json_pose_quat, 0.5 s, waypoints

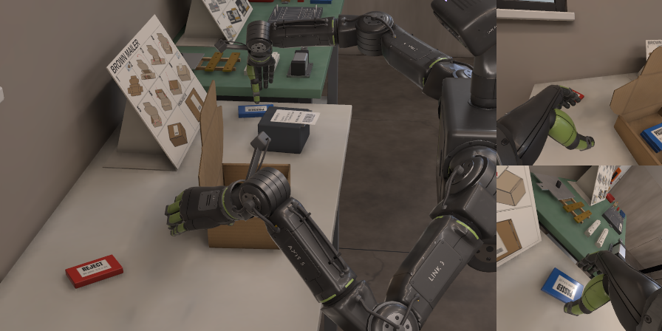R 574 -566 862, -2 0 -100, 18 -98 0, 77, tips 15 1 125, 21 93 126, 4 93 125, -13 93 121, -28 95 107. L 527 279 962, 15 -62 -77, -99 -7 -14, 77, tips 15 -1 124, 21 -93 125, 4 -93 125, -13 -94 122, -27 -95 107. Base. Camera 202 1536 1724, 17 -87 -45, -98 -17 -4
{"right": {"position": [0.574, -0.566, 0.862], "rotation": [0.000, 0.996, 0.093, -0.009], "gripper": 0.077, "thumb": [0.015, 0.001, 0.125], "index": [0.021, 0.093, 0.126], "middle": [0.004, 0.093, 0.125], "ring": [-0.013, 0.093, 0.121], "little": [-0.028, 0.095, 0.107]}, "left": {"position": [0.527, 0.279, 0.962], "rotation": [0.177, 0.673, -0.658, 0.288], "gripper": 0.077, "thumb": [0.015, -0.001, 0.124], "index": [0.021, -0.093, 0.125], "middle": [0.004, -0.093, 0.125], "ring": [-0.013, -0.094, 0.122], "little": [-0.027, -0.095, 0.107]}, "base": [0.000, 0.000, 0.000]}

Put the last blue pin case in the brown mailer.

{"right": {"position": [0.580, -0.558, 0.816], "rotation": [0.003, 0.996, 0.092, -0.007], "ring": [-0.013, 0.092, 0.121]}, "left": {"rotation": [0.177, 0.673, -0.658, 0.289]}}
